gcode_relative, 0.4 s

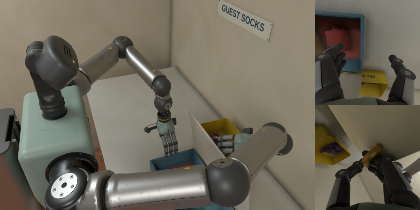R 608 -58 301, -33 72 -61, -88 0 47, 2, tips 0 -11 145, 23 -3 143, 0 8 146, -23 7 146. L 468 173 152, 6 -2 -100, 1 100 -2, 109, tips 0 64 145, 23 -63 146, 0 -63 146, -23 -63 146. Base. Camera 135 -660 1017, 27 77 -58, 94 -33 -1

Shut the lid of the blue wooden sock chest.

T1 G91 G1 X-0.1 Y0.4 Z0.0 A0.0 B0.0 C0.0 S0.0
T2 G91 G1 X0.0 Y78.8 Z5.8 A0.6 B0.0 C0.4 S109.8
